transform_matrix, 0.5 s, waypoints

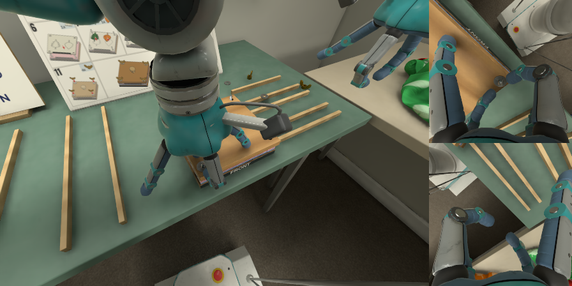R 297 -340 928, 0 0 -100, 16 -99 0, 28, tips 0 -21 111, 92 0 112, 0 21 111, -90 0 114. L 291 -59 849, 0 -5 -100, -99 -14 0, 25, tips 0 20 111, 80 0 120, 0 -19 111, -87 0 116. Base. Head -20 50. Camera 148 -26 1075, 60 -22 -77, -34 -94 0
right matrix: 0.987 0.159 0.001 0.297 0.159 -0.987 -0.002 -0.340 0.001 0.002 -1.000 0.928; gripper: 0.028; thumb: 0.000 -0.021 0.111; index: 0.092 0.000 0.112; middle: 0.000 0.021 0.111; ring: -0.090 0.000 0.114
left matrix: 0.143 -0.990 0.005 0.291 -0.988 -0.143 -0.054 -0.059 0.054 0.003 -0.999 0.849; gripper: 0.025; thumb: 0.000 0.020 0.111; index: 0.080 0.000 0.120; middle: 0.000 -0.019 0.111; ring: -0.087 0.000 0.116
base: 0.000 0.000 0.000
head: -0.350 0.873

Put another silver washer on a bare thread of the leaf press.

right matrix: 0.828 0.560 0.005 0.399 0.560 -0.828 -0.002 -0.295 0.003 0.005 -1.000 0.919; thumb: 0.000 -0.020 0.110; index: 0.096 0.000 0.108; middle: 0.000 0.020 0.112; ring: -0.094 0.000 0.110
left matrix: 0.150 -0.989 0.005 0.293 -0.987 -0.150 -0.054 -0.034 0.054 0.003 -0.999 0.942; gripper: 0.026; index: 0.093 0.000 0.111; middle: 0.000 -0.020 0.111; ring: -0.092 0.000 0.112
